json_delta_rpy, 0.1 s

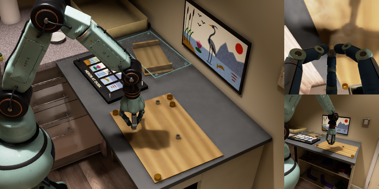R 385 -138 79, 0 -1 -100, 74 -67 1, 12, tips 0 -14 146, 12 7 146, -13 7 146. Base. Camera 7 -1197 1171, 28 71 -64, 93 -37 0

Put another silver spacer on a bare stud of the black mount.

{"arm": {"position": {"x": -1.7, "y": 25.6, "z": 0.3}, "rotation": {"roll": 0.0, "pitch": -0.2, "yaw": -0.2}, "grip": 0.00}}
